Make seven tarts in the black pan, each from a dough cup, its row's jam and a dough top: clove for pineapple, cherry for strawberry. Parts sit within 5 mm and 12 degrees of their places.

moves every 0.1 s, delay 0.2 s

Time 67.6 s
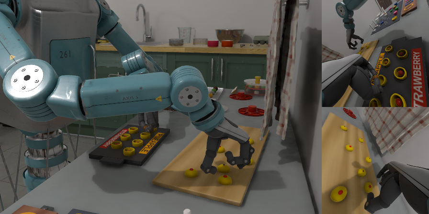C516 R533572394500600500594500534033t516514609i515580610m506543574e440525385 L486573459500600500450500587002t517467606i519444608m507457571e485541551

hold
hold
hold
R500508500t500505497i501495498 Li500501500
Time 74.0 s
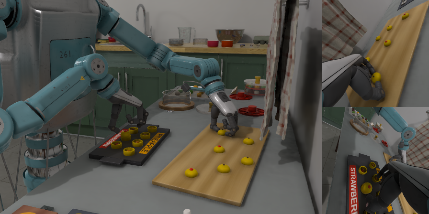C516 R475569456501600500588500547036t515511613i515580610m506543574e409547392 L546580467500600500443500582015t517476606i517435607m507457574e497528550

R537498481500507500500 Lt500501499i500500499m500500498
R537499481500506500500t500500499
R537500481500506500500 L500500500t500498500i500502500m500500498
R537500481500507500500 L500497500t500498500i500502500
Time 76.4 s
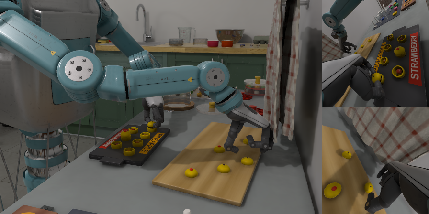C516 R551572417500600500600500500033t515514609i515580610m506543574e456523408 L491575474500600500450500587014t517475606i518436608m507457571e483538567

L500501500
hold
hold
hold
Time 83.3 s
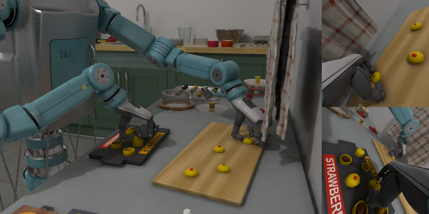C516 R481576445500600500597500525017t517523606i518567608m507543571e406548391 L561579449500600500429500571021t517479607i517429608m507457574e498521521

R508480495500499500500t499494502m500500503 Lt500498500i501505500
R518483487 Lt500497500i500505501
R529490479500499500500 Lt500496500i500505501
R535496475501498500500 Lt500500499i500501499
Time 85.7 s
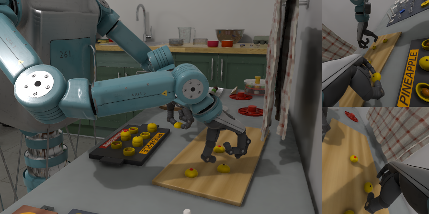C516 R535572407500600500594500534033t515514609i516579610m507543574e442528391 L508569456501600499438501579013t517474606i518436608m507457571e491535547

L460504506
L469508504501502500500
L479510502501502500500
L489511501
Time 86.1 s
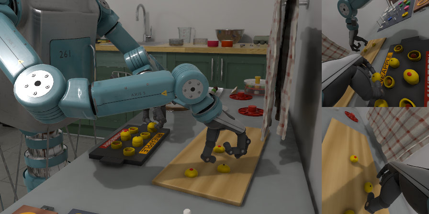C516 R535572407500600500594500534033t515514609i516579610m507543574e441528391 L490570459500600499442501581013t517474606i518436608m507457571e487539550

L496510501500501501500
L500509500
L501506500
hold
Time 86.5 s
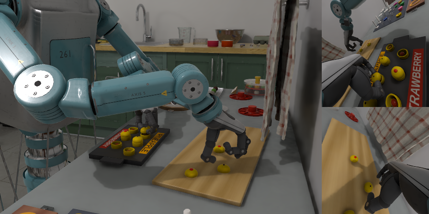C516 R535572407500600500594500534033t515514609i516579610m507543574e441528391 L486575459500600500443500582013t517474606i518436608m507457571e484542550

hold
L500500500
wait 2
R500508500t501505498i501495498 Li500501500
R500516500 Li500501500
R500518501 Lt500501500i500499500
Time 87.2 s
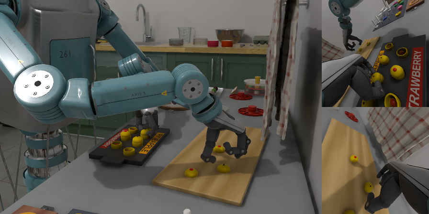C516 R535572407500600500594500534033t515514609i516579610m507543574e441528391 L486576459500600500443500582013t517474606i518436608m507457571e483542551

R500514500t500503499i500496500 Lt500502500i500498500
R500510500500500500500t500504499i500495500 Lt500503500i500497499
R500507500i501495500 L500499500t500504500i500497500
Rt501503500i501495500 L500496500t499508501i499490500m500500501
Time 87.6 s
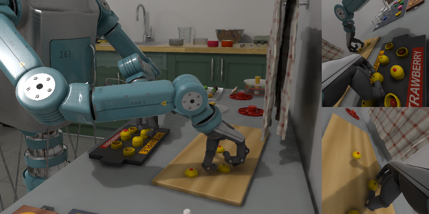C516 R535578407500600500594500534025t516519607i516574608m507543574e441530392 L486576459500600500443500582014t517475606i517434608m507457571e483542551

Rt501502500i501495500 L501492500t498511504i498487502m500500502
Ri500495500 L503485498t499507502i498490502m500500503
Rt500503500i500495500 L507480496
Rt500504500i500496500 L515483492
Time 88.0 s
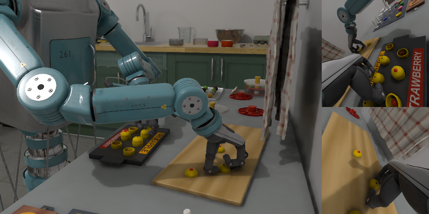C516 R535580407500600500594500534018t517523606i517568607m507543574e441530393 L486574459500600500443500582027t516483608i517425608m507457572e484542550

Rt500501500i500500501 L524490489
Ri500500499m500500499 L528496487
Rm500500498 L529498486e511490490
Ri500499500m500500497 L529499486e511490490
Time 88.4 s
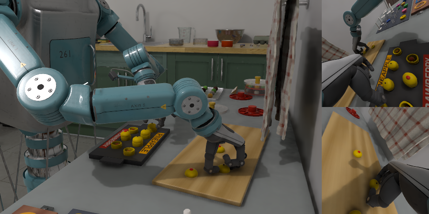C516 R535580407500600500594500534014t517525606i518565607m507543574e441530393 L492568456500600500443500582033t516486609i515421610m507457574e488539547

Rt500501500 L529500486
R500497500 L529500486
R499492500 L529500486
R495484502 L529500486
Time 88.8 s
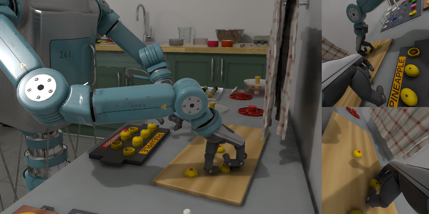C516 R535580407500600500594500534015t517524606i518565607m507543571e441530393 L504567451500600500443499582033t516486609i515421610m507457574e492535542

R488480505500499500500 L528500486
R476483509 L528500487
R465489514500498500500 L528500487
R456495518 L528500486
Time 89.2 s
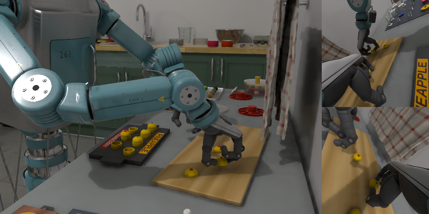C516 R532574408500600500594500534014t517525606i518565608m507543571e439530390 L516567445499600500443499582033t516486609i515421610m507457574e494531536

R451498521501498501500 L529501486
R448500522501498501500 L528504486
R448500522500497501500 L526506487
R448500521 L519509491
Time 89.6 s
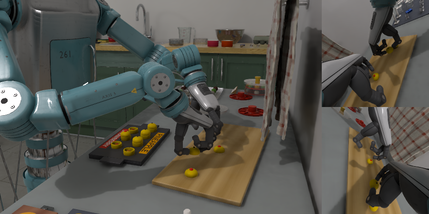C516 R515571415500600500593500537014t517525606i518565608m507543571e426535384 L528568439499600500443499582033t516486609i515421610m507457574e496527529

R449500521500498500500 L512510495
R452501520501498500500 L505507498
R458502518501498501500e471499493
R467505514500498501500
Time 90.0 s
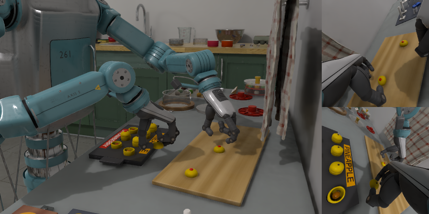C516 R493571424501600499592500539014t517525606i518565608m507543571e410539380 L537571435499600500443499582033t516486609i515421610m507457574e496525522

R476507510
R485509506
R493509503
R498508501
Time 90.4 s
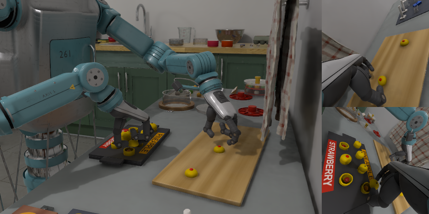C516 R479573430500600500591500541014t517525606i518565608m507543571e399539378 L537572435500600500443500582033t516486609i515421610m507457574e496525522

R500506500
hold
hold
hold
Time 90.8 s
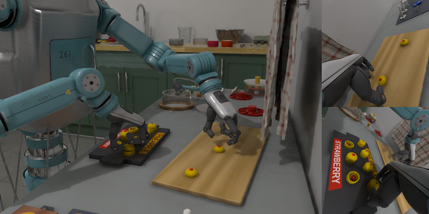C516 R477576431500600500591500542014t517525606i518565608m507543571e397539379 L537572435500600500443500582033t516486609i515421610m507457574e496525522

L500508500t501495498i501504498
Ri500499500 L500516500
Rt500499500i500501500 L500518500i501504498
Rt500498500i500502500 L500514500t500497499i500503499
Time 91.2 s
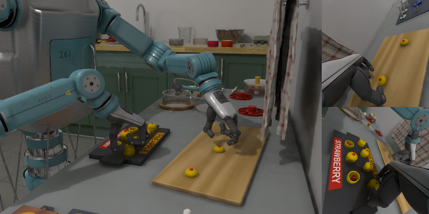C516 R477576431500600500591500542014t517525606i518565608m507543571e397539379 L537573435500600500443500582031t516485608i516421610m507457574e496525522

Rt500497500i500503500 L500510500t500496500i500505500
Rt500496500i500503500 L500507500t500496500i500505500
R500496500t499492501i499510500m500500501 Li501505500
R500491500t498491504i498512502m500500502 Li501505500
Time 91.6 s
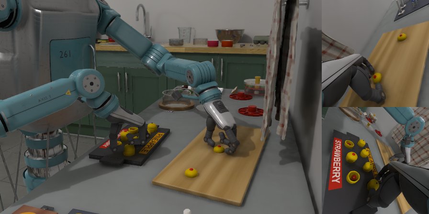C516 R477576431500600500591500542016t517524606i517566608m507543571e397539379 L537578435500600500443500582025t516481607i516426608m507457574e494527521

R503484498t499494502 Lt501499500i501505500
R508480494m500500502 Lt501497500i501505500
R519483486500501500500 Lt500496500i500505500
R529490478500502500500 Li500505500
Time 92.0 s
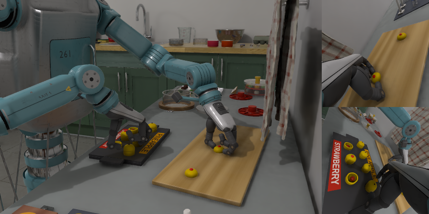C516 R477573430500600500591500542031t515514609i516578609m507543573e398539378 L537579435500600500443500582017t517477607i518433608m507457574e494527521

R534496474501502500500 Lt500500499i500500499
R535499474501502500500 Li500500499m500500498
R535500474500502500500
R536500474499502500500 Lt500498500i500502500m500500498
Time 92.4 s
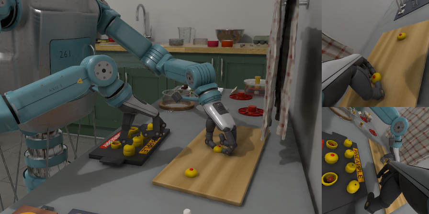C516 R488568422500600500592500540032t516514608i516579610m507543574e405536376 L537579435500600500443500582014t517476607i518436608m507457574e494527521

R536500474500502500500 L500496500m500500498
R534501474500502499500 L500491500t500499500
R531503476500502499500 L498483501500501500500e507494507
R527506479499502499500 L493477504500503500500
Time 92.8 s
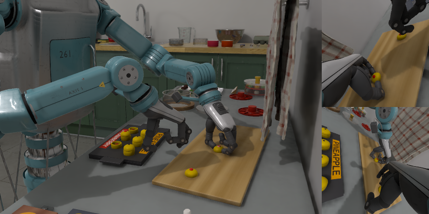C516 R503568412499600500593501537032t516514608i516579610m507543574e415534377 L537579435500600500443500582014t517475607i518435608m507457572e494527521

R519510486499502500500 L481476511500505500500
R511511492 L470480518500506500500
R504507497 L459489524500507500500
L454496527500507500500
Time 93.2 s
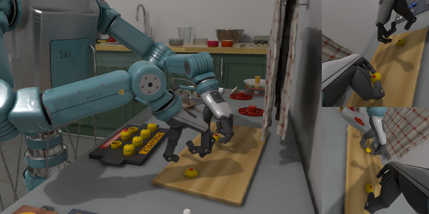C516 R513570403500600500594500535032t516514608i516579610m507543574e423532379 L535572436500600500445500584014t517475606i518436608m507457571e497526526

L451500529500507501500
R500500500 L450500529500507501500
L450501529500507501500e492508532
L450501529501507501500
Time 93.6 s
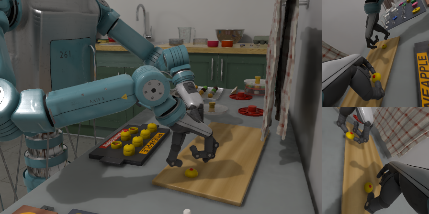C516 R515572402500600500594500534032t516514608i516579610m507543574e423532380 L518568446501600500454501589014t517475606i518436608m507457571e495531541

L450501529501507501500
L450501528500507501500
L455503526500507500500
L461505523501507500500
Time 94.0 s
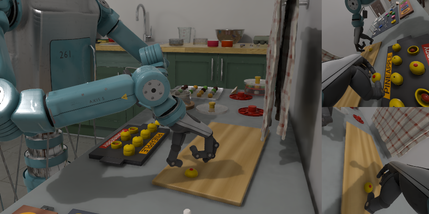C516 R515572402500600500594500534032t516514608i516579610m507543574e423532380 L494568460501600500464501593014t517475606i518436608m507457571e491535554

L471510517501506501500
L482515510500504501500
L492515505
L497513502
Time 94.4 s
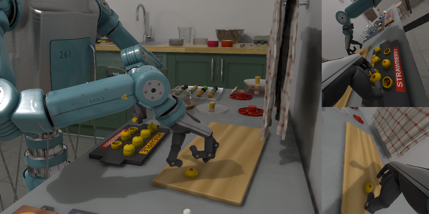C516 R515572402500600500594500534032t516514608i516579610m507543574e423532380 L478570469501600500473500596014t517475606i518436608m507457571e486537563

L500509500
L500506499
hold
hold
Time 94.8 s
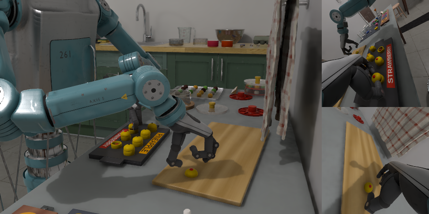C516 R515572402500600500594500534032t516514608i516579610m507543574e423532380 L476575471500600499474501597014t517475606i518436608m507457571e483539565

hold
R500508500t501505498i501495498 Li500501500
R500516500 Li500501500
R500518500 Lt500501500i500499500
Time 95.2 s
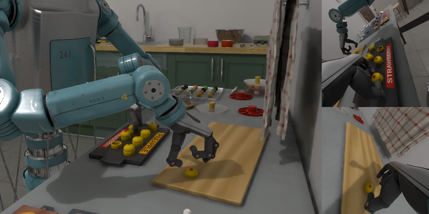C516 R515572402500600500594500534032t516514608i516579610m507543574e423532380 L476576470500600500474501597014t517475606i518436608m507457571e483539565

R500515500t500504499i500496499 Lt500502500i500498500
R500510500t500504500i500495500 Lt500503500i500497499
R500506500 L500499500t500504500i500497500
R500503500t501503500i501495500 L500496500t499508501i499490500m500500501
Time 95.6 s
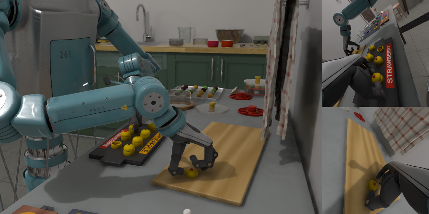C516 R515578402500600500594500534025t516519607i516574608m507543574e423534381 L476576470500600499474501597015t517476606i517435608m507457571e483539565

Ri501495500 L500492500t498509503i498488501m500500502
L501483500501498500500t499505501m500500503
Rt500503500i500496501 L501474500501496500500e510494492
Rt500504500i500496501 L502466501500493500500i500499500
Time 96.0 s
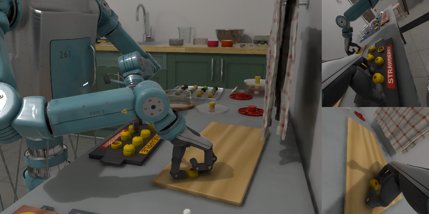C516 R515580402500600500594500534018t517523606i517568607m507543574e423535381 L476574470500600499474501597027t516484608i517426608m507457571e483539565

Rt500502500i500498500 L505461502500490500500
Rt500499499i500500499m500500499 L511460502500489500500
Rm500500498 L519463502500490500500
L526471508500490500500m499500501
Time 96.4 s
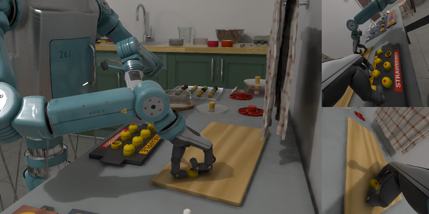C516 R515579402500600500594500534014t517525607i518565608m507543574e423535382 L477561471500600500465500594031t516485608i516421608m507457574e487536561

Rt500501500i500499500m500500498 L530480514500489500500
R499497500 L535490516500489500500
R499492500i500499501 L539497515501489500500
R499484501500499500500 L541500514501490500500
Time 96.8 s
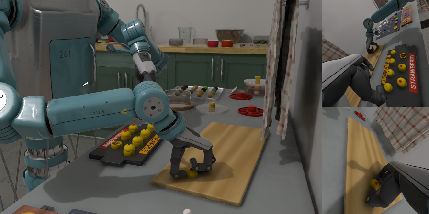C516 R515580402500600500594500534015t517524606i518565606m507543572e423535382 L487548474500600500451501587031t516485608i516421608m506457574e492532560

R496478504500497500500 L540500514500490500500
R487477512500496500500i500498500 L537500514500489500500
R477479520501494500500 L532500512500490500500
R468487526501493500500t500501500 L525500509500492499500
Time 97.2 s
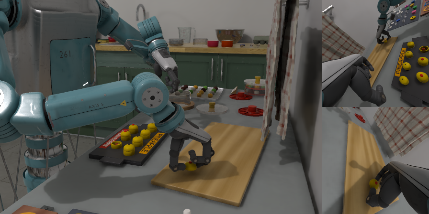C516 R514574403500600500593500536014t517525606i517565608m507543571e423533380 L503548480500600500438500579031t516485608i516421608m506457574e493527567

R463495530500493500500 L517500506500494499500
R461499533500493500500 L509500503
R460500533500493500500 L503500501
R460500533500493501500
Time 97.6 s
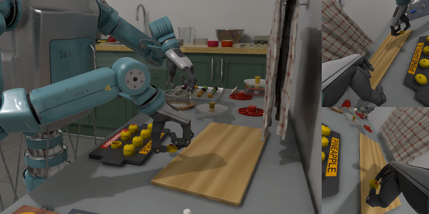C516 R502568413500600500590500544014t517525606i517565608m507543571e415534377 L514548485500600500429500571031t516485608i516421608m506457574e493526570

R461500533501493501500
R461500533501493501500
R461501533500493500500
R464503530500493500500 L500500500500499500500
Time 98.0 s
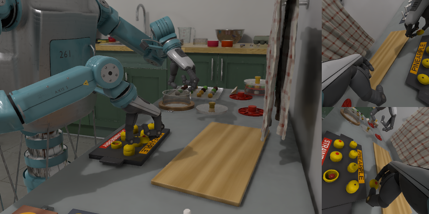C516 R485568427500600500585500553014t517525606i517565608m507543571e406536376 L515548485500600500429500570031t516485608i516421608m506457574e493526570

R470506525500494501500
R479511518500495501500
R487515512501496500500
R494514505501497500500
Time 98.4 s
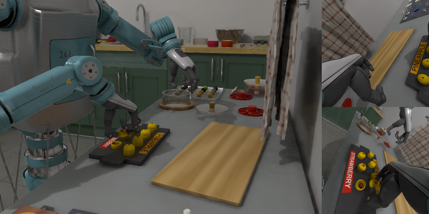C516 R470569439500600500579500561014t517525606i517565608m507543571e399538377 L515548485500600500428500570031t516485608i516421608m506457574e493526570

R498512501
R500508500
R501505500
hold
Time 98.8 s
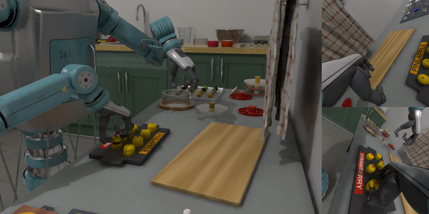C516 R467575442500600500577500564014t517525606i517565608m507543571e396539379 L515548485500600500428500570031t516485608i516421608m506457574e493526570

R500501500
hold
hold
hold
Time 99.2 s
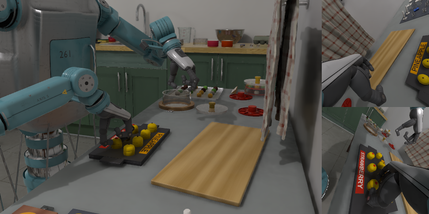C516 R467576442500600500577500564014t517525606i517565608m507543571e396540379 L515548485500600500428500570031t516485608i516421608m506457574e493526570

Ri500499499
Ri500499500
Rt500499500i500501500
Rt500498500i500502500
Rt500497500i500503500
Rt500497500i500503500
Rt499495500i499507500m500500501
Rt498490504i498511501m500500502
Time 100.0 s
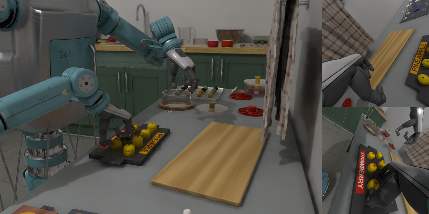C516 R467576442500600500577500564016t517523606i518566608m507543571e396540379 L515548485500600500428500570031t516485608i516421608m506457574e493526570

Rt499493502
Rt499497500i499506500m500500502
R500499500t500500499
R500496500
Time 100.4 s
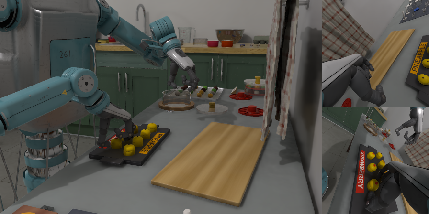C516 R467576442500600500577500564028t516516608i516575608m507543572e396540379 L515548485500600500428500570031t516485608i516421608m506457574e493526570

R500492500
R500484499500503500500
R501476499500506500500
R507467496500510500500
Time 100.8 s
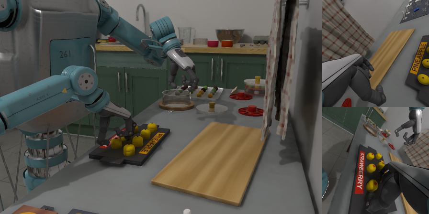C516 R467574442500600500577500564031t515515608i516579608m507543574e396539379 L515548485500600500428500570031t516485608i516421608m506457574e493526570

R513462490499512500500
R516465481500513500500
R516472473500513500500
R514484467500514500500
